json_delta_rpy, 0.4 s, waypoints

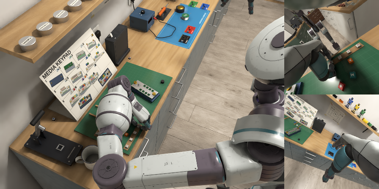R 327 -561 405, 0 0 -100, 100 -9 0, 119, tips 21 -14 152, 30 130 154, 6 130 155. L 569 68 14, 0 -1 -100, 100 -5 0, 10, tips 24 -37 133, 26 -80 135, 8 -54 92. Camera 262 696 1097, 27 -58 -77, -90 -43 1

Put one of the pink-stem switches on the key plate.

{"right": {"position": {"x": -0.1, "y": -0.1, "z": 0.5}, "rotation": {"roll": 0.0, "pitch": 0.0, "yaw": 0.5}, "thumb": {"thumb_x": -0.1, "thumb_y": 0.1, "thumb_z": 0.0}, "index": {"index_x": 0.0, "index_y": -0.1, "index_z": 0.0}}, "left": {"position": {"x": 0.1, "y": 0.2, "z": 0.0}, "rotation": {"roll": 0.2, "pitch": 0.0, "yaw": 0.3}, "grip": 0.01, "thumb": {"thumb_x": 0.0, "thumb_y": -4.5, "thumb_z": 0.0}, "index": {"index_x": 1.1, "index_y": 8.0, "index_z": 0.1}, "middle": {"middle_x": 0.9, "middle_y": -0.6, "middle_z": -0.3}}}
